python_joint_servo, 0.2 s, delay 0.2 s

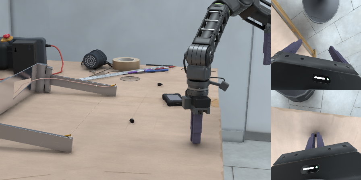R joints 7 54 18 78 -41 58 54, 605 -148 18, 0 0 -100, 43 90 0, 9. L joints -52 18 -19 102 -11 73 37, 417 12 262, 0 0 -100, 0 100 0, 110. Torso joints 497. Camera 1532 817 518, -56 -79 -25, -81 58 1
right.servo_j([0.124, 0.937, 0.309, 1.365, -0.717, 1.018, 0.948])
right.gripper.move(0.009)
left.servo_j([-0.905, 0.318, -0.337, 1.773, -0.197, 1.266, 0.652])
left.gripper.move(0.110)
torso.move(0.497)

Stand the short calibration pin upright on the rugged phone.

right.servo_j([0.121, 0.909, 0.315, 1.372, -0.704, 1.038, 0.942])
right.gripper.move(0.000)
